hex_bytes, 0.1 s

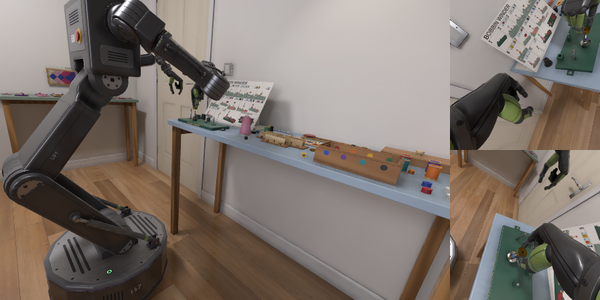R -157 106 1163, 0 100 0, -43 0 90, 11, tips 15 28 124, 15 64 125, 7 45 63, -10 42 56, -22 41 51. L -318 50 1406, 0 100 1, -99 0 -12, 13, tips 15 -27 124, 15 -67 125, 6 -44 74, -10 -41 66, -21 -40 60. Base. Camera 1005, 3 28 96, 100 -9 0

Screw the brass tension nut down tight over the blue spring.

800800800800800800FFF800800800800800800800800800800800800800800800800800800800800800DEA800800800800800800800800800800800800800800800800800800
